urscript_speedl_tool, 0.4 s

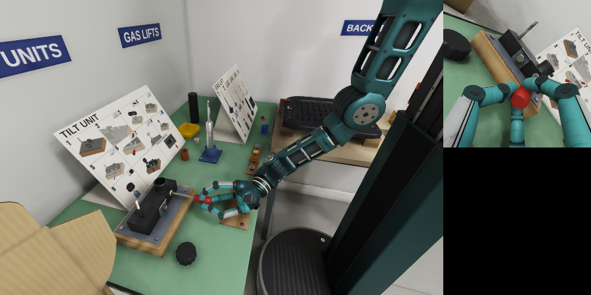R -54 461 389, -98 13 -12, -15 -31 94, 13, tips 0 -8 150, 16 9 151, -16 9 150. Base. Camera 529, -1 57 82, 100 1 0

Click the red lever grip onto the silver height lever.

speedl(in_tool([0.001, -0.014, -0.026, 0.00, 0.00, 0.00]), a=5)
rq_move(255)
set_thumb([0.000, -0.021, 0.014])
set_index([0.042, 0.017, 0.046])
set_middle([-0.042, 0.018, 0.043])
set_base([0.001, 0.000, -0.002])
